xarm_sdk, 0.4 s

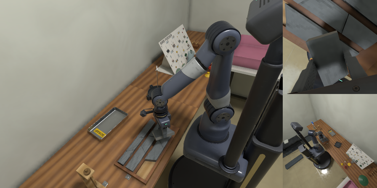R 271 177 109, -6 4 -100, 77 -63 -8, 52. Base. Camera -21 684 866, 47 -60 -64, -83 -55 -10
arm.set_servo_cartesian([271.2, 177.3, 109.3, -175.6, 0.3, 50.8])
arm.set_gripper_position(402)
base.move(0.0, 0.0, 0.0)

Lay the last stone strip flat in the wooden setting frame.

arm.set_servo_cartesian([271.4, 238.8, 105.0, -174.5, 0.2, 68.1])
arm.set_gripper_position(325)
base.move(-0.1, -0.2, 0.0)
